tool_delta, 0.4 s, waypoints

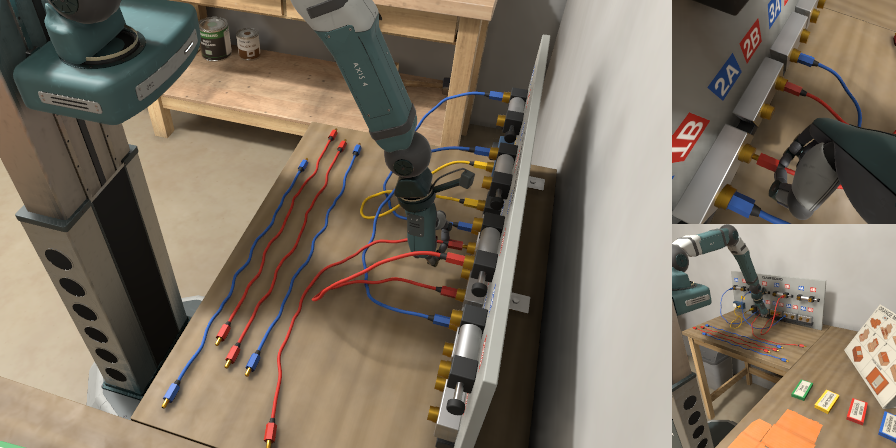R 205 816 758, 54 72 43, -31 65 -69, 0, tips 17 34 107, 19 51 108, 6 45 62. Base. Camera 874, 0 71 71, 100 0 0

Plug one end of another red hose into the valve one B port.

R519495504500500500500t504526481i506477480m500500500 B500500500
